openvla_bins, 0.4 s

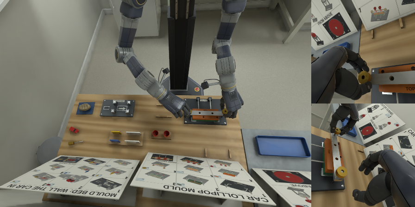R 121 42 778, 34 57 75, 76 30 -58, 42, tips 15 18 124, 24 75 125, 6 75 125, -10 40 66, -21 39 60. L 334 39 786, 13 45 88, -35 -81 46, 21, tips 15 -28 124, 24 -62 125, 6 -65 125, -10 -42 56, -22 -42 51. Base. Camera 1647, -10 -46 -88

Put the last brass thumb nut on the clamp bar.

128 128 128 128 128 128 111 128 128 128 128 128 128 128 128 128 128 128 128 128 128 128 129 131 133 128 128 128 16 128 128 128 128 128 128 128 128 128 128 128 128 128 128 128 128 128 128
